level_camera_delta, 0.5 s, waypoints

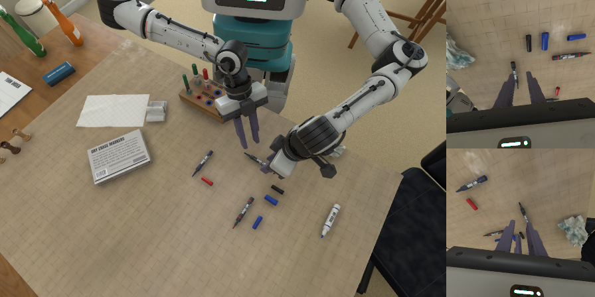R 39 625 321, 17 92 -35, 90 0 44, 29. L 92 659 259, -25 96 15, -55 -2 -83, 29. Camera 1598, -6 90 43, 100 7 0

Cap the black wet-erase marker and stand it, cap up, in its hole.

R509522496506473505500 L528519442481502470500
